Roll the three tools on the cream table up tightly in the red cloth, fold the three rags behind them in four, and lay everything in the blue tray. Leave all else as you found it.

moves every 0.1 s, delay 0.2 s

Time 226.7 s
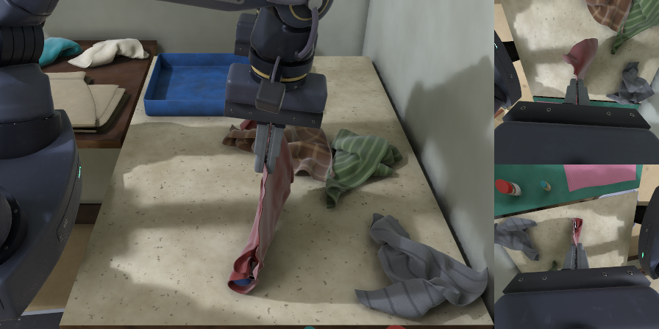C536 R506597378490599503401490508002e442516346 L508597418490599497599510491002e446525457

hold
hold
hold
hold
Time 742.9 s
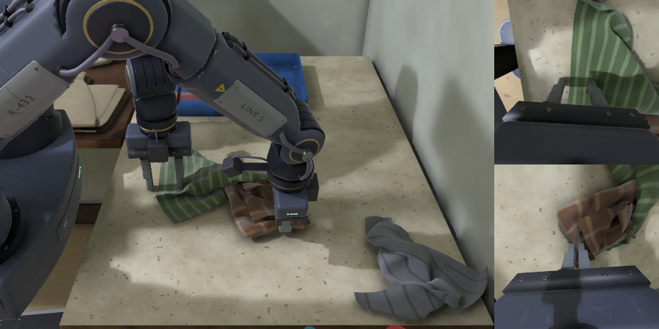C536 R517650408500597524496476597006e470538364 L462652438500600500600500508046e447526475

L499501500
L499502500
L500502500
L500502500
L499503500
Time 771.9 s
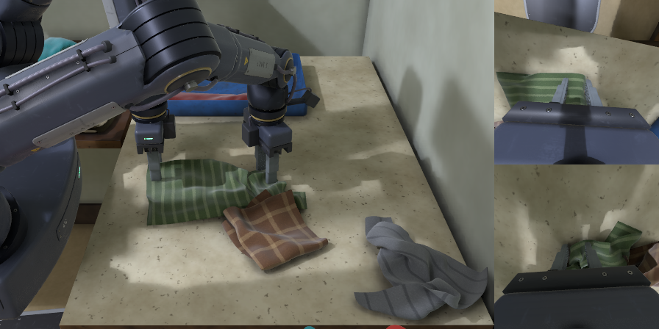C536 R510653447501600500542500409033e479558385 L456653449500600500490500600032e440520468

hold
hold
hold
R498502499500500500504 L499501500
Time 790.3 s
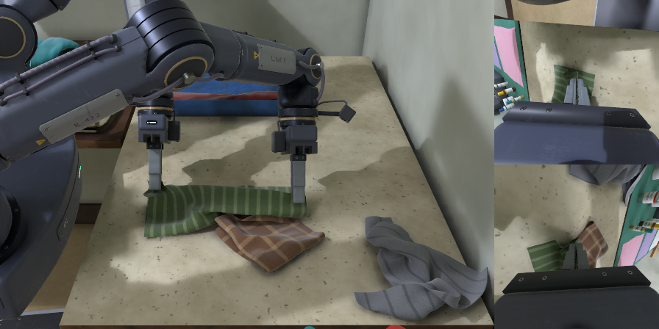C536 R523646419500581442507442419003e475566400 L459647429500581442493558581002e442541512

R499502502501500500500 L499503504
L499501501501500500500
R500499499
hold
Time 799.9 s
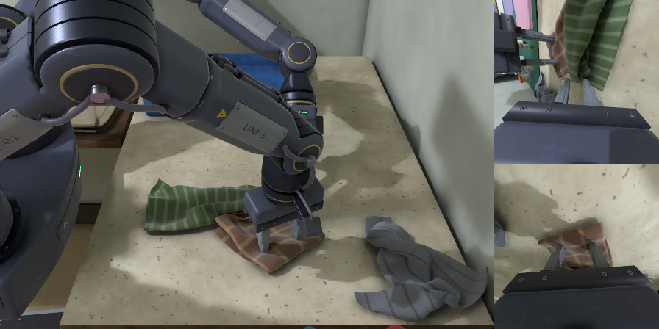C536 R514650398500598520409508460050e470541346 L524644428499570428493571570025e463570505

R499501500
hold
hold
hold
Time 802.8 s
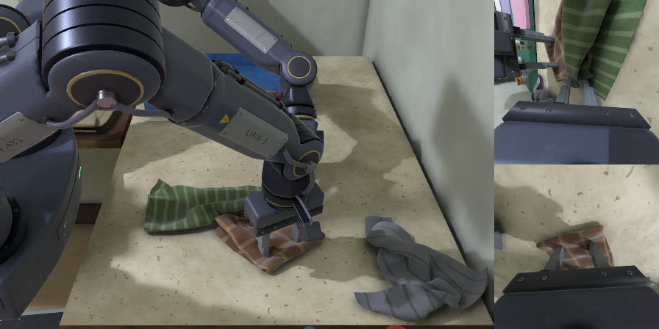C536 R514651398500598520409508460050e470542347 L524648423499570428493571570022e465572502

L499500499
hold
hold
L499499500500500500493
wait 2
L499499500500500500504
hold
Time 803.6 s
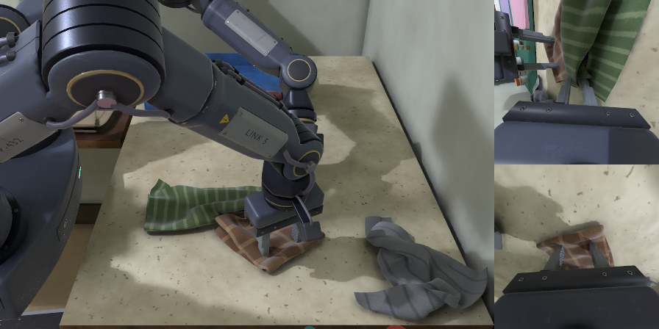C536 R514651398500598520409508460050e470542347 L524649422499570428493571570022e465573502

L499499500500500500494
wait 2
L499500500500500500504
L499500500500500500504
L499500500500500500497
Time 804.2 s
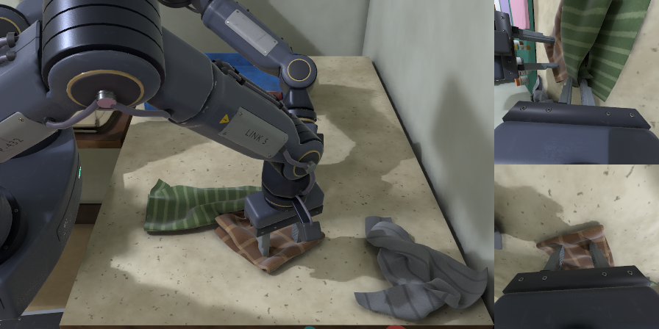C536 R514651398500598520409508460050e470542347 L524649422499570428492571570007e465573502

hold
L499499500500500499497
hold
L499499500500500500497
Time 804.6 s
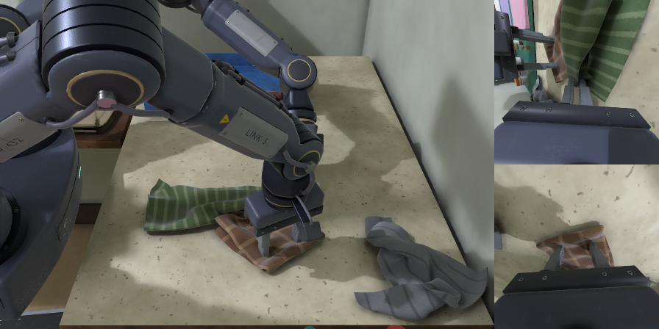C536 R514651398500598520409508460050e470542347 L524649422499570428492571570010e465573502

hold
L499499499500500500497
R499501500 L499499499500500500497
hold
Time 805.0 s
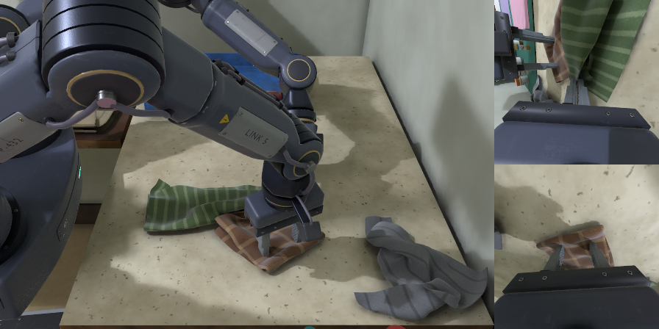C536 R514651398500598520409508460050e470542347 L524649422499570428493571570003e465573502

hold
L499500500500500500504
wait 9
L500498501
L500497502
L499494503
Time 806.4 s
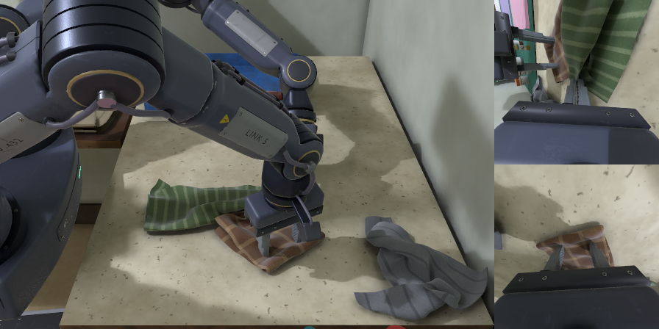C536 R514651398500598520409508460050e470542347 L524649422499570428492571570002e465573502

L499493504
L499491505
L500490506500499499500
L500490507
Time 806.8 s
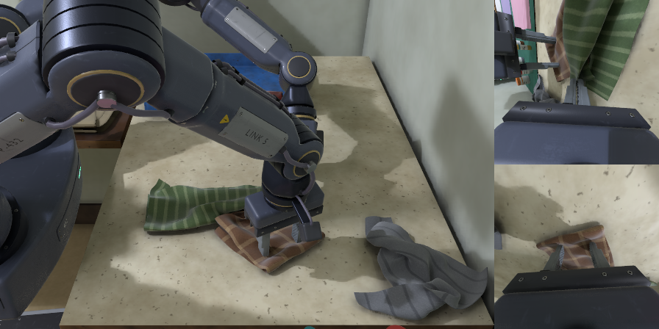C536 R514651398500598520409508460050e470542347 L524646424499570428492571570002e464571503

L499491507
L499493509
L499495510
L500496512
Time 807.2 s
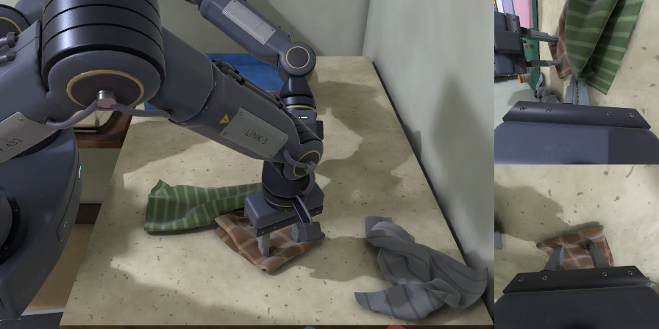C536 R514651398500598520409508460050e470542347 L524643426500570428492572569002e462568505

L500497513
L500497513
L499497512
L500497511e497503506
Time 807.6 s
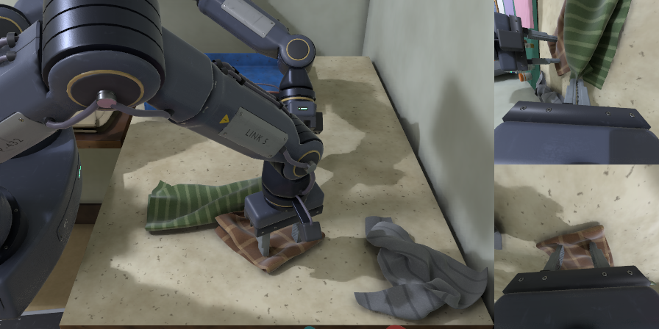C536 R514651398500598520409508460050e470542347 L524642431500570428492572569002e461568507

L499498510
L499499508
L499499504
hold
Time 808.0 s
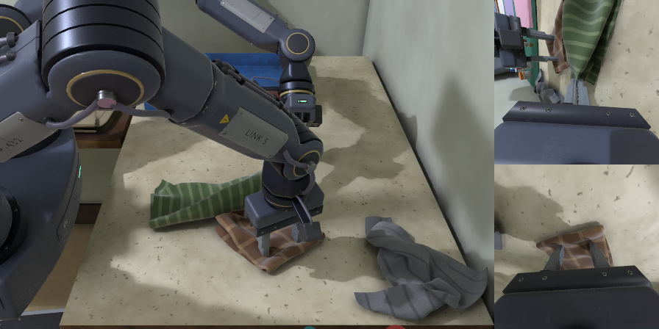C536 R514651398500598520409508460050e470542347 L524641436500570428492572569002e459568510

hold
hold
L499499500501500500500
R499501500501501500500 L499499499502500500500
R499501500502502500500 L499498498505500500500
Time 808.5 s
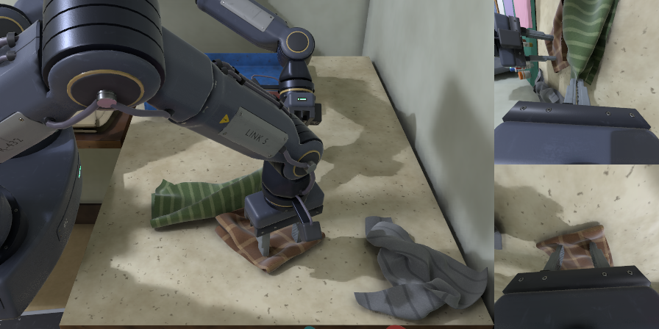C536 R514651398500598520409508460050e470542347 L524641437500570428492571570002e459568510

R499500500504502500500 L499497497508500500500
R499500500505502500500 L500496496510500500500
R499500500505503500500 L500496497511500500500
R499500500505503500500 L499496497511500500500
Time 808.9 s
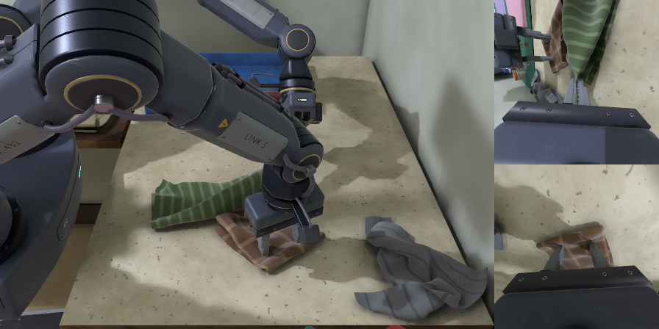C536 R514651398500597524408509462050e470543344 L524641436500576436492564576002e460563506

R499500500505503501500 L499496497511500500500
R499500500505503501500 L499496496511501500500
R499500500506502501500 L499496497512501500500
R498500500506502500500 L499496497512500500500
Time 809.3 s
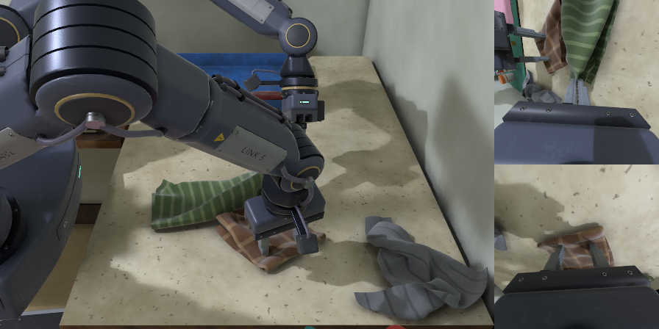C536 R515651398500595530406510467050e470544341 L524639434500585448493552585002e461556498

R499500500505503500500 L499497497512500500500
R499500500505503500500 L499497497512500500500
R499500500505502501500 L499498497512500500500
R498500500504502501500 L499499497512500500500
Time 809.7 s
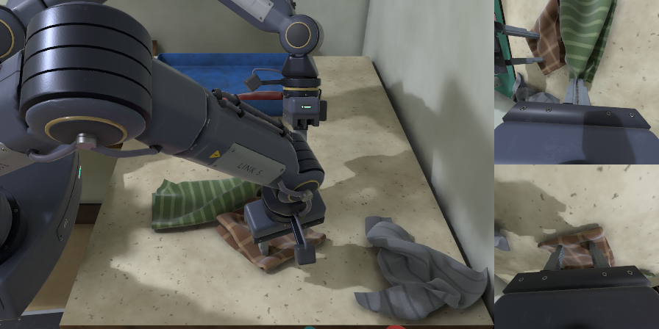C536 R515651398501593537405512471050e469545336 L524638433500593463493537593002e462550489

R499500500504502501500 L499500497512500500500
R498500501504502501500 L499500497511500500500
R499500500504502501500 L499500496512500500500
R499500500504502501500 L499500496512500500500
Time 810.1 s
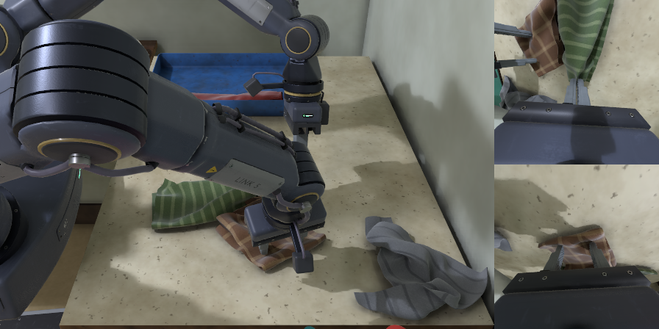C536 R514651398500590543404512475050e469547333 L524638432500598479493521597002e463547480

R499500500505503501500 L499500496512500500500
R499500500504503500500 L499500498512500500500
R499500501504502500500 L499499498511500500500
R499500501504502501500 L499499497511500500500
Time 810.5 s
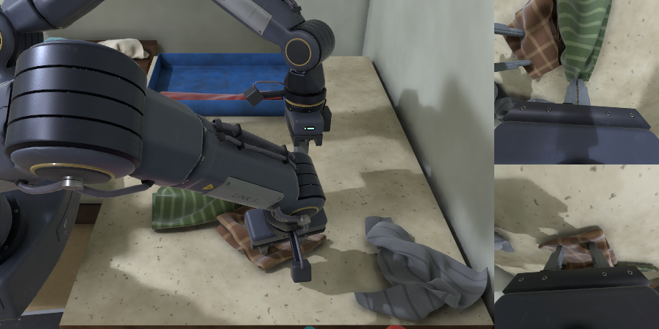C536 R514651397500588548403512479050e468549329 L524638430499600495493505600002e464546470

R499500501 L499499498509500500500
R499500501502501500500 L499500498507500500500
R499500501 L499499500504500499500
L499499500
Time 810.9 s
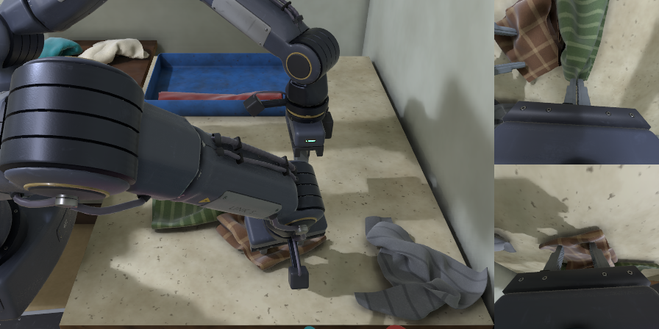C536 R514650398500586551403512481050e468551327 L524638429499600508493492599003e464547462

R499500501501500500500
hold
hold
L499499500499500500500
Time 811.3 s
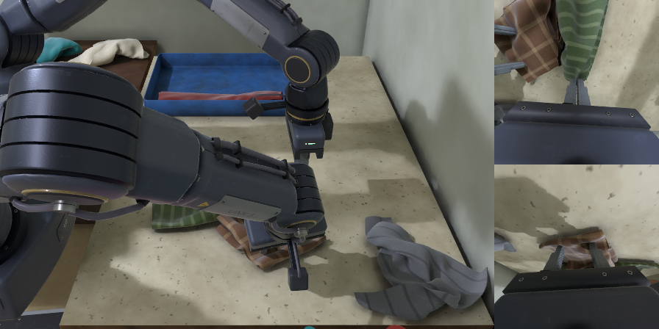C536 R514650398500585552402512481050e468552326 L524638429500600510493490599003e464546461

L499498498498500500500
L499497495496500500500
L499496493494500500500
L499496491492500500500
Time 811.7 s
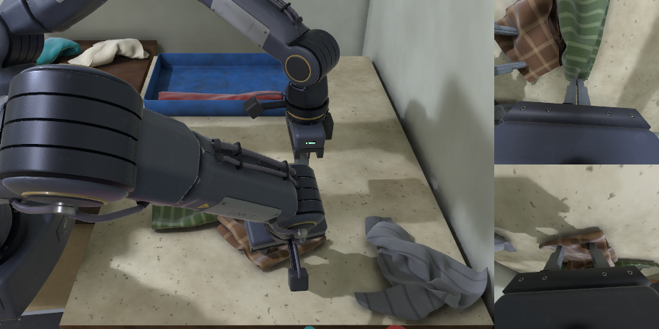C536 R514650398500585552402512481050e468552326 L524638428500600507493493599003e464546462

L500495490491500500500
L500495490491500500500e502504511
L500495491493500500500e502504510
L499497494495500500500
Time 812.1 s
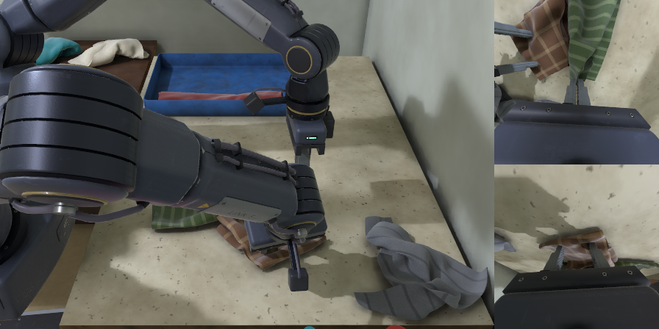C536 R514650398500585552403512481050e468552326 L524636423500600495493505600003e464546466

L499498496497500500500
L499499499498500500500
hold
hold
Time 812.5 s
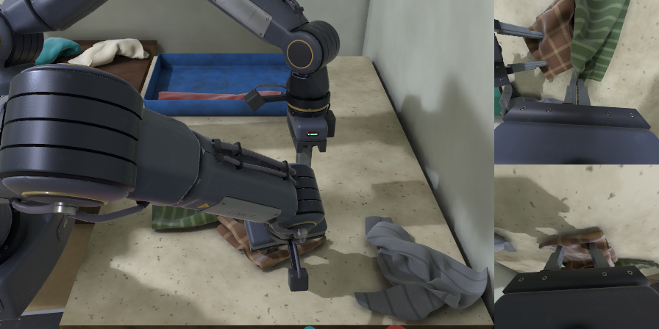C536 R514650398500585552402512481050e468552326 L524636421500600490493510599003e464547468

L499499500
hold
L499498500
L499497501
L499495501
L499494501
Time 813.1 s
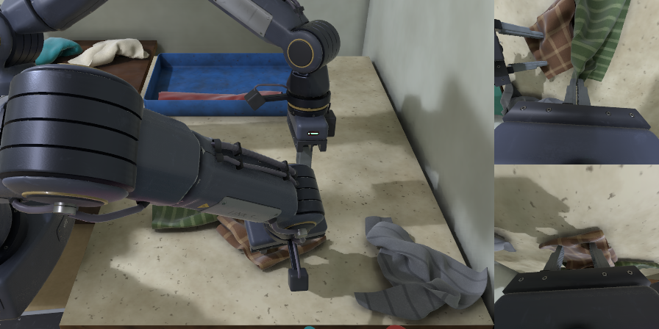C536 R514650398500585552402512481050e468552326 L525635421500600490493510599003e464547468

L499493500
L499493500
L499493501
L499493501
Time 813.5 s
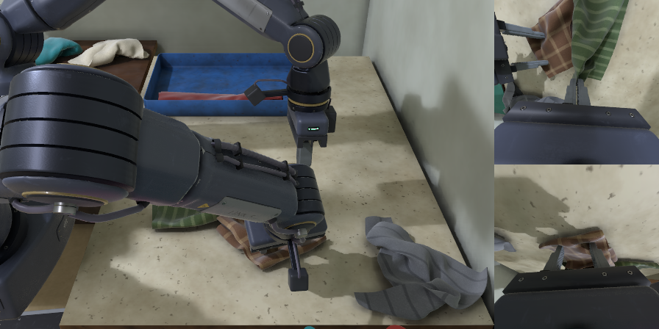C536 R514650398500585552402512481050e468552326 L524633421500600490493510599003e464546468

L499493501
L499493501
L499493501
L499493500
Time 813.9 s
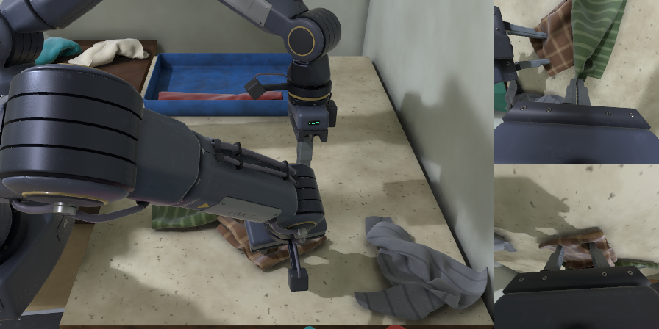C536 R514650398500585552402512481050e468552326 L525630422500600490493510599003e463545468

L499493500
L499493501
L499493501
L499493501
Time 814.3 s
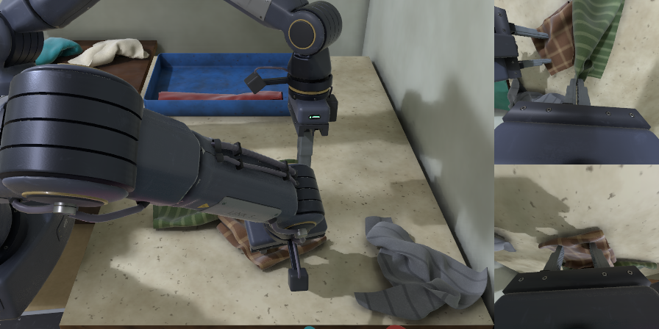C536 R514650398500585552402512481050e468552326 L525628422500600490493510599003e462544468

L499493500
L499493501
L499493501
L499493501
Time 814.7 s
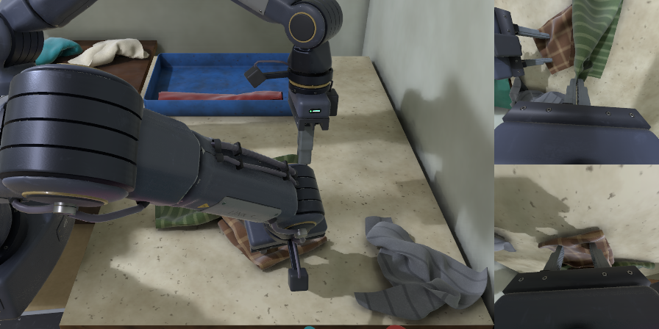C536 R514650398500585552402512481050e468552326 L524625422500600490493510599003e462543468

L499494500
L499494500
L498494500
L498494501
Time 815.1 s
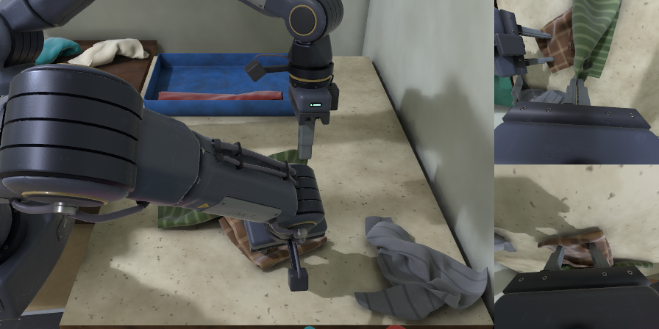C536 R514650398500585552402512481050e468552326 L525623422500600490493510599003e461542468

L499496501
hold
hold
hold
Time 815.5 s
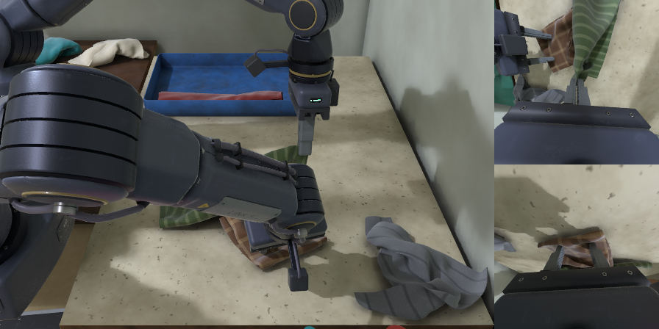C536 R514650398500585552402512481050e468552326 L524621422500600490493510599003e461541468

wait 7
L499500501
L499502501501500500500
L499505502
L499508502502500499500
L499511504503500499500
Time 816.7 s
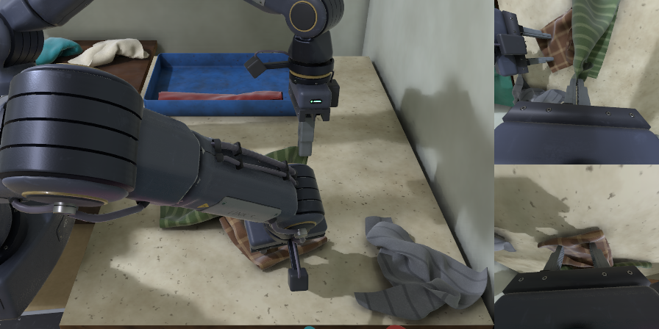C536 R514650398500585552402512481050e468552326 L525622422499600491493509599003e461542468

L499512504504500500500
L499512504504500500500
L499512503503500500500
L499512504504500500500
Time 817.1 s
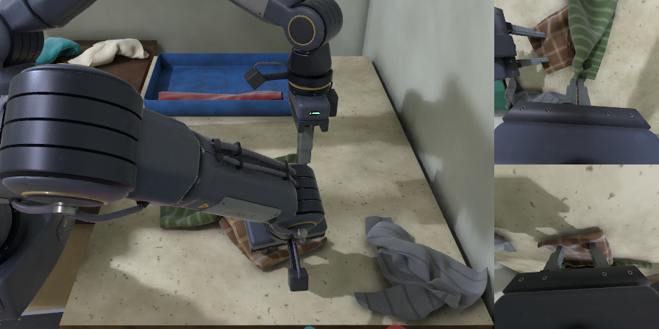C536 R514650398500585552402512481050e468552326 L525627423500600496493504600003e462543466

L500512506505500500500
L500511507506500499500
L499511508507500499500
L499511509508500500500
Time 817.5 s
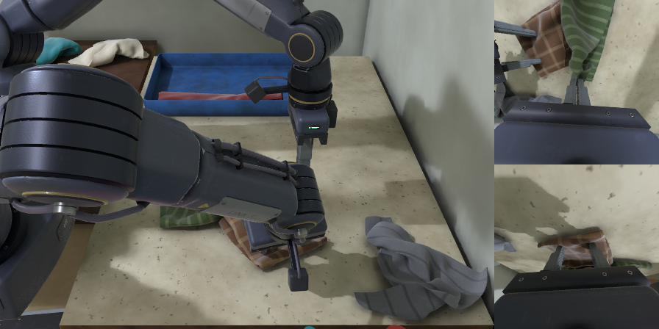C536 R514650398500585552402512481050e468552326 L525633425500600503493497600003e463545463

L499510509509500500500
L499509509509500500500
L498510508509500500500
L499510506507500500500
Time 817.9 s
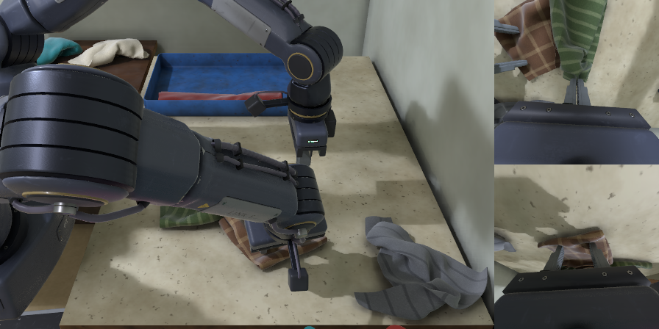C536 R514650398500585552402512481050e468552326 L525637429500599514493486599003e464547459

L499510503505500499500
L499509502504500500500
L499508500503500500500
L500505500502500500500
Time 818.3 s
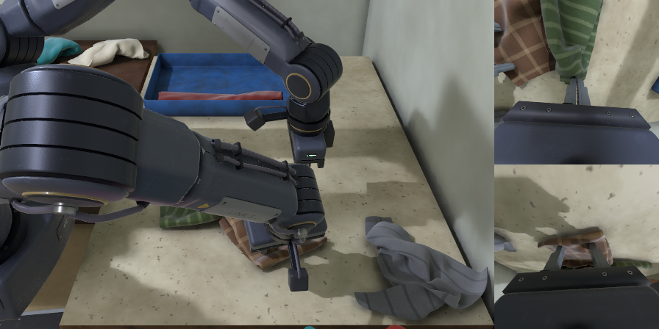C536 R514650398500585552402512481050e468552326 L525642430500597523493477597003e465549455

L499503500
hold
hold
hold
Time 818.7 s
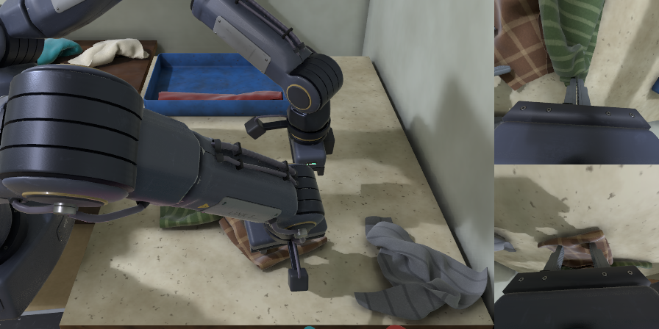C536 R514650398500585553402512481050e468552326 L525643430500597524493476597003e466551454

R499498499499500499500 L499498500
R498496497 L499495499499500500500
R496492494498498499500 L499491498497500500500
R495488492497497498500 L499487497495500500500
R494484490495496497500 L498484495494500500500
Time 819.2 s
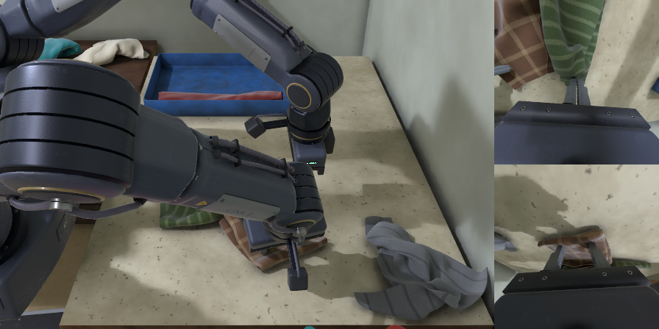C536 R514649396500586551403512480050e467550326 L525642429500597523493477597003e465550454

R493483488495496498500 L498482494494500500500
R492482487495496498500 L499483494494500500500
R490483487495495497500 L499484493494500500500
R488484487495493497500 L499486491495500500500
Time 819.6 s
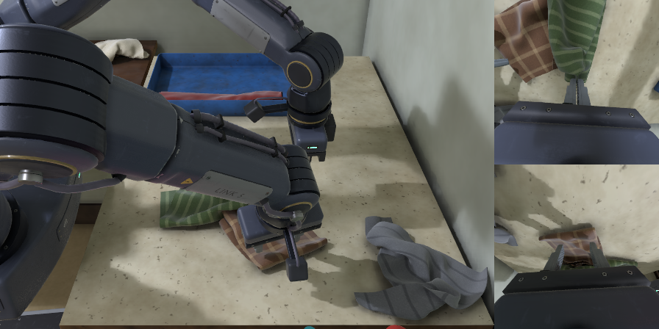C536 R511643391501589546404514474050e462543326 L525635427500599515493486599003e464546458

R486486487495492497500 L499489490497500500500
R484487486495491497500 L500491489497500500500
R482487485494491496500 L499492488
R483487485494491496500 L499492489498500500500
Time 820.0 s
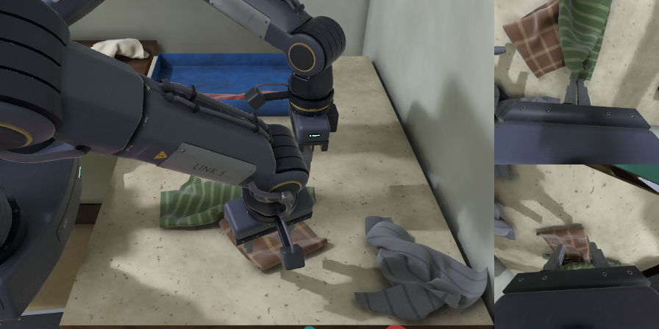C536 R506637386500592539409516463050e455536325 L525630422500600509493491599003e463545458

R483487486495490496500 L499492489498500500500
R483488487495490497500 L499494488
R483489488495490497500 L499496487499500499500e502505496
R485490490495490497500 L499499487499500499500e503506495
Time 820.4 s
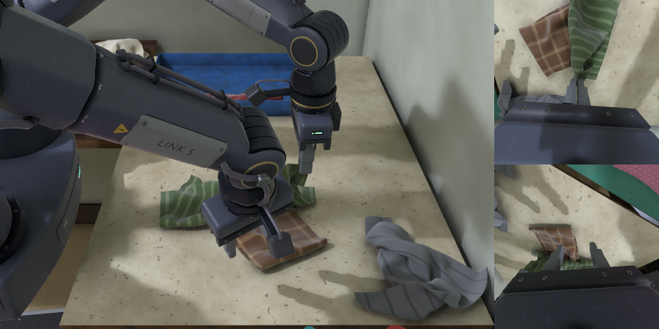C536 R498631379500595531416518448050e447529325 L525628417500600507493493600003e463545456

R486492491496490497500 L500502488
R488494493496490497500 L500504486499500500500
R488495494496490497500 L499505486
R488494495496490498500 L499506485
